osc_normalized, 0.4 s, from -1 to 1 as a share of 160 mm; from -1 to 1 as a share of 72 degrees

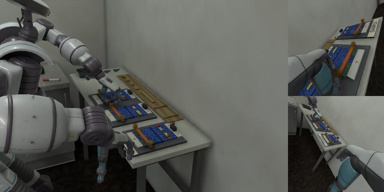R 297 -532 195, 0 0 -100, 83 56 0, 119, tips 21 -14 152, 30 130 154, 6 130 155. L 547 218 36, -1 0 -100, -82 57 1, 17, tips 24 -32 134, 25 -85 136, 9 -54 93. Base. Camera 41 -1286 824, 39 82 -42, 91 -42 2

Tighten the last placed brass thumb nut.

[0.000, 0.000, 0.000, 0.000, 0.000, 0.000, -1.00, 0.000, 0.000, 0.000, 0.000, 0.000, 0.000, 0.000, 0.000, 0.000, -0.008, 0.007, -0.001, -0.002, -0.002, 0.472, 0.71, 0.000, 0.000, 0.000, 0.000, 0.000, 0.000, 0.000, 0.000, 0.000, 0.000, 0.000, 0.000]
